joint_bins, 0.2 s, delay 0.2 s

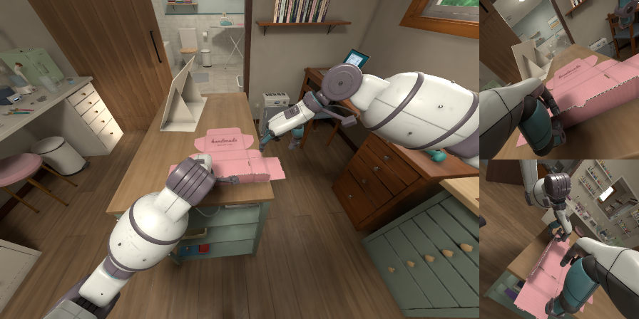R joints 94 62 -60 118 99 -67 -42, 624 -184 152, 20 -1 -98, 1 100 -1, 58, tips 21 4 153, 22 111 155, 9 54 93. L joints 50 24 -39 136 -2 -106 49, 594 71 35, 17 2 -99, -98 -12 -17, 0, tips 23 -41 132, 29 -59 134, 9 -56 79. Torso joints 429. Base. Head -6 46. Camera 218 -9 524, 69 -7 -72, -10 -99 0

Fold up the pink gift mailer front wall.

136 106 119 107 125 122 133 124 128 128 128 128 128 128 128 128 128 128 128 128 128 128 128 128 0 128 128 128 128 128 128 128 128 128 128 128 128 128 128 128
